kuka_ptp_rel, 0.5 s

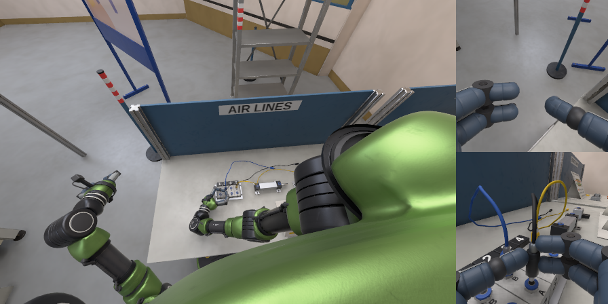R joints -57 6 48 -81 -93 -149, 365 -152 83, 17 -99 0, -97 -17 15, 7, tips 0 -12 128, 12 12 130, -12 12 130. L joints 18 -11 144 36 -78 86, 506 310 400, 75 34 -57, 42 -91 1, 24, tips 0 21 129, 12 -20 130, -12 -20 130. Torso joints 816. Base. Camera 96 -29 949, 49 -24 -84, -44 -90 0

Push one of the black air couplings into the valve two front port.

R: PTP_REL {A1 0.16, A2 0.61, A3 -1.96, A4 -0.02, A5 0.35, A6 1.29}
R: GRIP(0.0)
R: SET_thumb({thumb_x 0.0, thumb_y 4.8, thumb_z -2.8})
R: SET_index({index_x 0.0, index_y -3.3, index_z -1.1})
R: SET_middle({middle_x 0.0, middle_y -3.8, middle_z -1.7})
L: PTP_REL {A1 0.00, A2 0.07, A3 -0.09, A4 0.00, A5 0.00, A6 0.00}
L: GRIP(24.1)
